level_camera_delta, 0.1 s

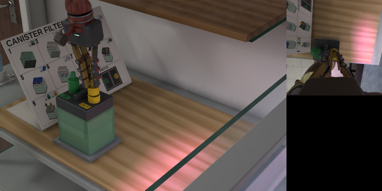R -140 589 1108, 8 99 11, 85 -1 -53, 13. Base. Camera 1681, 0 50 87, 100 0 0

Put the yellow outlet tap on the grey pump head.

R500500500500500500532 B500500500
